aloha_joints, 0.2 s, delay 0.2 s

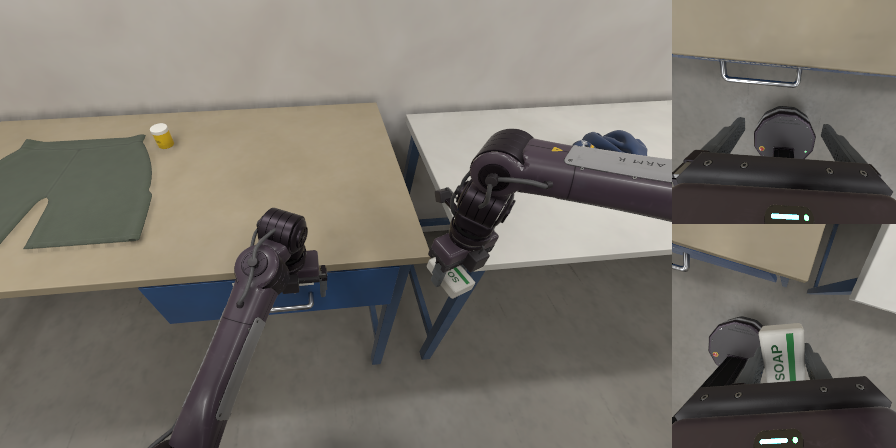R joints 96 55 -110 103 -74 0 117, 460 -273 287, 0 0 -100, 34 -94 0, 52. L joints 13 -7 -21 91 -5 -106 27, 482 46 227, 0 0 -100, 0 -100 0, 110. Torso joints 817. Base. Head -6 49. Camera 129 -10 846, 66 -6 -75, -10 -100 0
[0.234, -0.120, -0.364, 1.596, -0.096, -1.858, 0.473, 1.00, 1.668, 0.959, -1.921, 1.793, -1.292, -0.007, 2.046, 0.47, 0.817, 0.000, 0.000, 0.000, -0.099, 0.849]

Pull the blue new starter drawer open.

[0.238, -0.122, -0.360, 1.588, -0.096, -1.856, 0.471, 1.00, 1.667, 0.953, -1.920, 1.784, -1.293, -0.004, 2.044, 0.36, 0.817, -0.020, -0.003, 0.000, -0.097, 0.849]
